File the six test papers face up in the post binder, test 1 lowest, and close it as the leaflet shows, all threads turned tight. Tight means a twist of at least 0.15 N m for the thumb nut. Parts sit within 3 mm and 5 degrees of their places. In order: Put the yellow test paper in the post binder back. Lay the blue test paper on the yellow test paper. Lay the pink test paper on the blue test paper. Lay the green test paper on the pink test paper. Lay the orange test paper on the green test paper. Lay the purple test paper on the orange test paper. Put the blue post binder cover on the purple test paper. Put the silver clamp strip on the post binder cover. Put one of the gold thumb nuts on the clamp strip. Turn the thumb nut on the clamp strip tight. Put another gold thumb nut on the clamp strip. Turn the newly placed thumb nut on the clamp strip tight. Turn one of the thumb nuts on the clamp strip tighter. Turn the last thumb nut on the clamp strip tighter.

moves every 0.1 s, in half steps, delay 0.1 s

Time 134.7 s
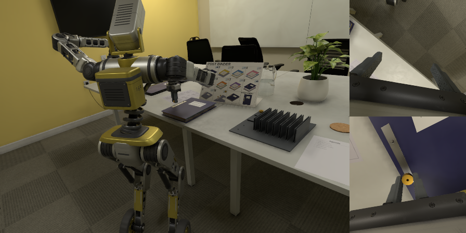C524 R491623587499600499554500416023e541572535 L401570596500600500405500531110e344504553

R500518500
R500510500
hold
R500500500
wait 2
R500504500
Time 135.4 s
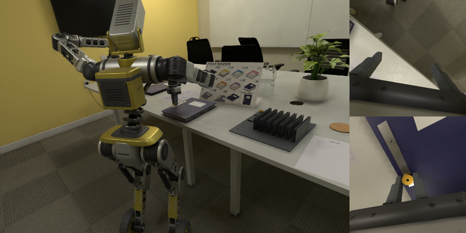C524 R491625587499600500554500416023e540573535 L401570596500600500405500531110e344504553

R500506500500506500500
R500506500500546500500
R500502500500588500500
R500502500500608500500
R500502500500610500500
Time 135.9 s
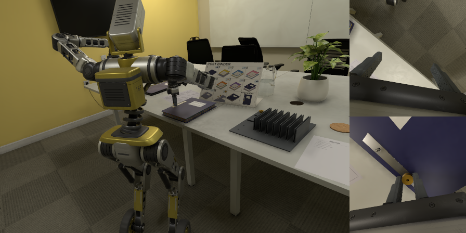C524 R491626587499600500502500400023e539577534 L401570596500600500405500531110e344504553

R500502500500610500500
R501502498500612500500
R501502498499612502500
R499502497499610502500e490520493
R499502497500610500500
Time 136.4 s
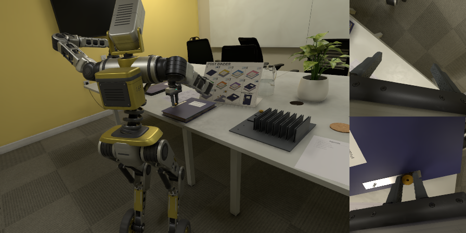C524 R491626587499600500414499449023e536583532 L401570596500600500405500531110e344504553

R499502497500610500500
R499502497499610502500e489514495
R498502499499610502500e493506497
R496502498499612502500e497500501
R496502498499612502500e497502501
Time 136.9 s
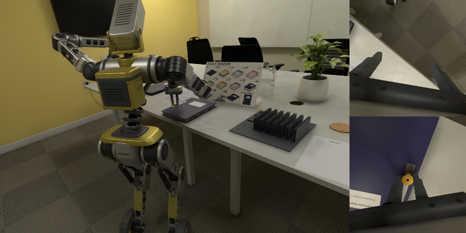C524 R491626587500600500414500550023e533586531 L401570596500600500405500531110e344504553

R496502498499610502500e498502499
R496502498499610502500e500500500
R496502500499610502500e496504500
R496502500499610502500e500502500
R496502500501610503500
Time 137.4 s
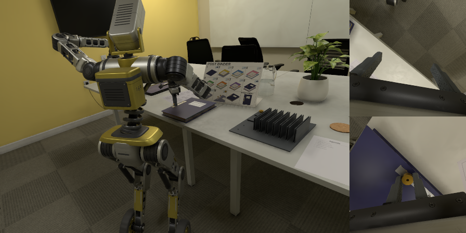C524 R491626587500600499501501600023e533587531 L401570596500600500405500531110e344504553

R496500500501602503500e487514494
R496500500500564500500
R496500500500522500500
hold
hold
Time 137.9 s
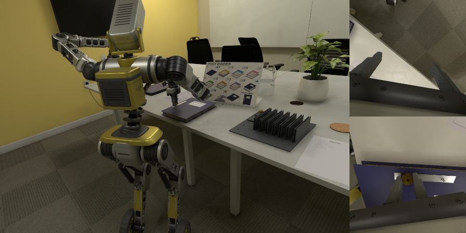C524 R491626587500600499549501587023e531589530 L401570596500600500405500531110e344504553

R497502501501498503514
hold
R499500502
hold
R500498500500472500500
R503494497501426498500
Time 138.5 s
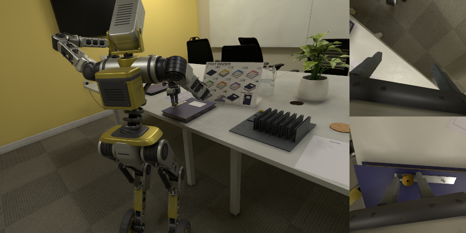C524 R491627587499600499546501589037e531588530 L401570596500600500405500531110e344504553

R505494498501394498500
R503496499498384499500
R500500500498382499500e521468512
R500500500498382499500
R500500500500382500500
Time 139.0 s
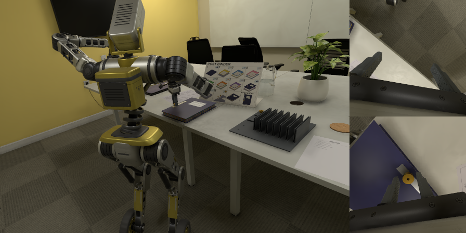C524 R491626587501600499449501586037e537581533 L401570596500600500405500531110e344504553

R500500500500382500500
R500500500498382499500
R500500500498384499500
R500500500500384500500
R500500500500382500500e513474506
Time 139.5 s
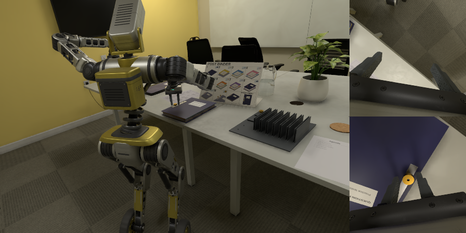C524 R491626587501600500400501491037e540575534 L401570596500600500405500531110e344504553

R500500500498382499500
R500500500498382499500
R500500500500382500500
R502498501500382500500
R503500499501384498500
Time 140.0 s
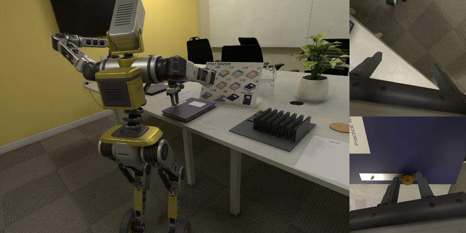C524 R491626587500600500465500406037e542569536 L401570596500600500405500531110e344504553

R500500500500384500500
R498500499500382500500e504478506
R500500500500382500500
R500500500501382498500
R500502500499382497500
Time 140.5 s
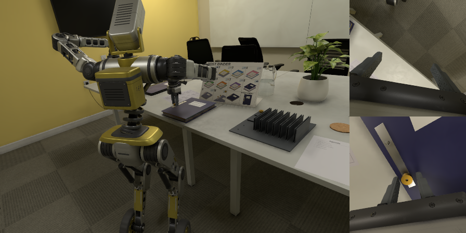C524 R491626587499600501569501427037e543564537 L401570596500600500405500531110e344504553

R500502500498382499500
R500500500500382500500
R500500500500382500500
R500502500500382500500e499484506
R500502500500410500463
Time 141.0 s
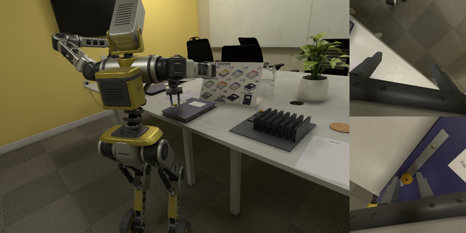C524 R491626587499600500595501531037e544561538 L401570596500600500405500531110e344504553

R500500500500458500500
hold
hold
R500500500500526500500
R500502500500574500500
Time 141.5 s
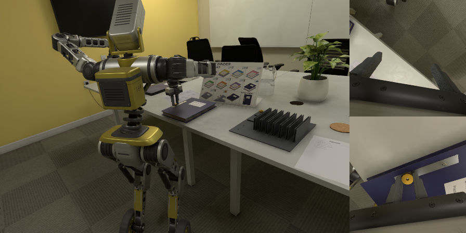C524 R491626587499600500583501556023e544560538 L401570596500600500405500531110e344504553

R502502501500608500500
R502502501500618500500
R502502501500618500500e502510495
R504502502500618500500
R504502502500618500500
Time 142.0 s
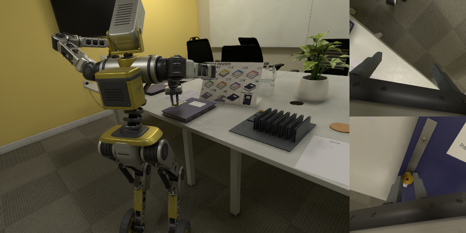C524 R491626587499600500591501459023e543564537 L401570596500600500405500531110e344504553

R504502500502618501500
R504502500502618501500
R504502500500618500500e501512494
R504502500500618500500
R505502498500620500500
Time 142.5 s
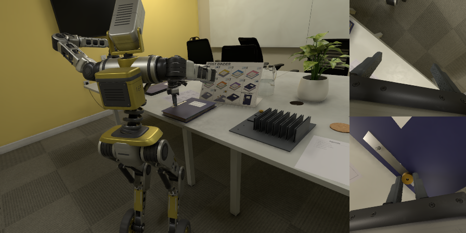C524 R491626587500600501503501400023e542568536 L401570596500600500405500531110e344504553

R505502498500620500500
R503502497500618500500
R503502497500618500500e495516496
R503502497500618500500
R502502496499618502500
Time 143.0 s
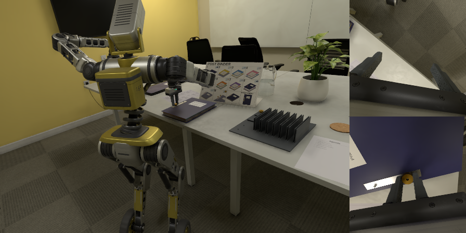C524 R491626587501600501411501455023e541574535 L401570596500600500405500531110e344504553

R502502496499618502500
R500502496499618502500
R499502497499618502500
R499502497499618502500e488522492
R497502497499618502500
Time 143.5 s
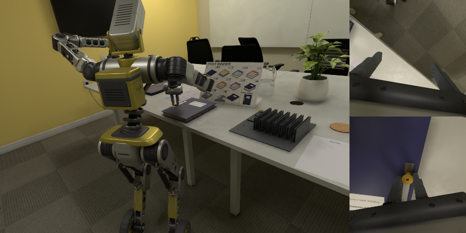C524 R492626587501600500421501561023e537580533 L401570596500600500405500531110e344504553

R496502498501618503500
R496502498501616503500
R496502500501616503500e484524493
R496502500501618503500
R496502500502592501514
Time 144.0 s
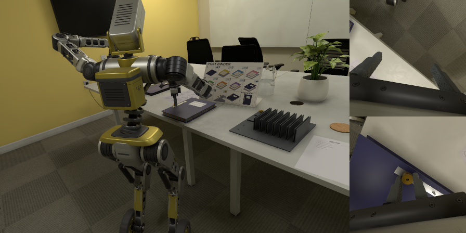C524 R492627587500600499520501598023e533587530 L401570596500600500405500531110e344504553

R495502502502544501500
R499500502
hold
R500500500
hold
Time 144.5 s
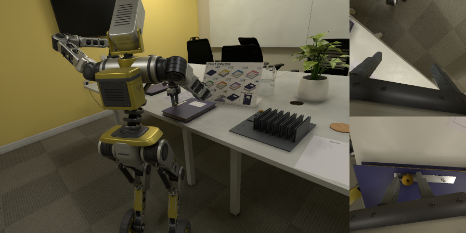C524 R491627587500600500549500587037e531589530 L401570596500600500405500531110e344504553

hold
hold
R503496499500450500500
R503492497500400500500
R503494499498384499500e526466511
R501498498498382499500
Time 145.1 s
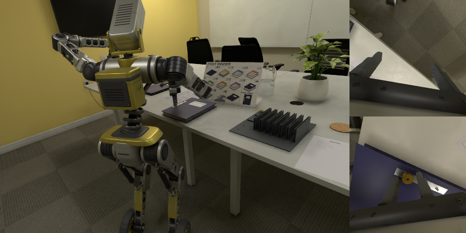C524 R492626587500600499491501600037e535585531 L401570596500600500405500531110e344504553

R500500500500382500500
R500500500500382500500
R500500500498382499500
R500500500498382499500
R500500500500384500500e514472508
